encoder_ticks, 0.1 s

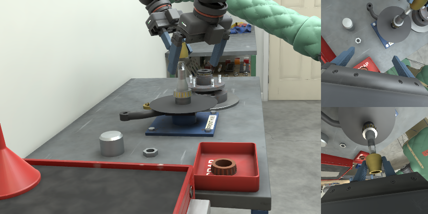R joints 126 45 -110 106 -31 75 -69, 657 -99 219, -30 50 -81, -86 -51 0, 42. L joints 129 49 -106 118 -62 65 1, 662 104 218, 19 -40 -90, -90 -43 0, 110. Torso joints 447. Camera 827 935 373, -9 -95 -29, -99 12 -7
3487,2561,796,3255,1692,2903,1261,42,3516,2605,843,3386,1338,2786,2060,110,447

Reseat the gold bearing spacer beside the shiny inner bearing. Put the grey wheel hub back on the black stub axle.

3484,2562,796,3256,1690,2901,1261,32,3516,2605,843,3386,1338,2786,2060,110,447
